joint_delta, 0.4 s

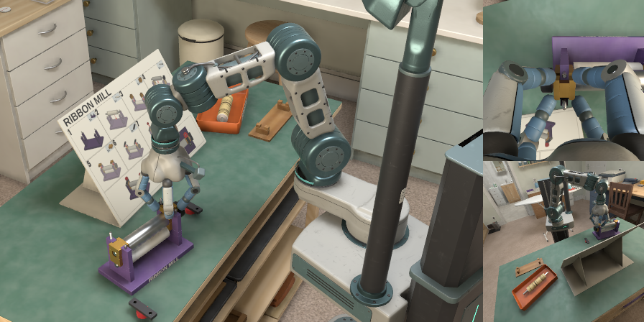R joints -12 -53 11 104 0 65 10, 379 361 122, 0 0 -100, 59 81 0, 38, tips 0 -27 157, 29 0 157, 0 30 157, -28 0 157. Torso joints 509. Base. Camera -579 1028 1090, 59 -55 -59, -67 -74 2

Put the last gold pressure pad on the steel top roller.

R502499507508500485500485t500508497i488501495m500487495r512501495
